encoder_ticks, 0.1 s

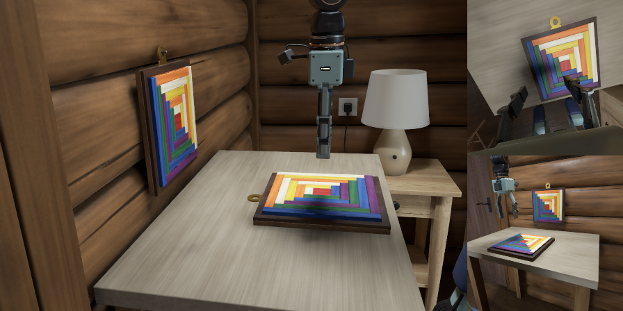R joints 11 22 13 129 -14 30 13, 398 -3 173, 1 -3 -100, 0 -100 3, 90. Torso joints 442. Base. Camera 375 802 403, 24 -92 -30, -97 -24 -5
2176,2298,2202,3515,1893,2390,2196,90,442,0,0,2048

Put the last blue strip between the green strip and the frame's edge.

2219,2294,2223,3510,1926,2400,2144,90,442,0,0,2048
